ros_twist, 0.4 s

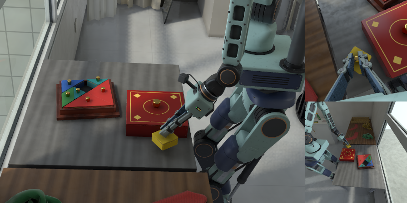R 313 299 88, 57 -5 -82, -9 -100 0, 14. Camera 366 1418 943, 0 -83 -56, -100 -5 7

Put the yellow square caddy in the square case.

twist: {linear: {x: 0.107, y: -0.100, z: 0.095}, angular: {x: 0.01, y: 0.01, z: 0.13}}
gripper: {position: 0.001}
